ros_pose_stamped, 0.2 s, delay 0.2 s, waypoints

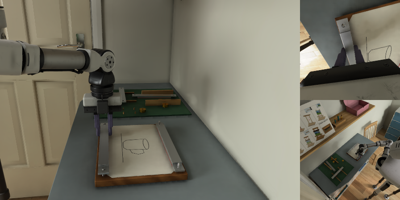R 589 -119 44, 0 -1 -100, 100 0 0, 25. Base. Camera 610 -831 402, 16 93 -34, 99 -16 2
pose: {position: {x: 0.5885, y: -0.1194, z: 0.0440}, orientation: {x: 0.707, y: 0.707, z: -0.001, w: 0.005}}
gripper: {position: 0.0253}
base: {forward: 0.0000, left: 0.0000, turn_left: 0.000}

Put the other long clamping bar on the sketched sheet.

pose: {position: {x: 0.5885, y: -0.1198, z: 0.0336}, orientation: {x: 0.710, y: 0.704, z: 0.000, w: 0.001}}
gripper: {position: 0.0383}
base: {forward: -0.0002, left: 0.0002, turn_left: 0.000}
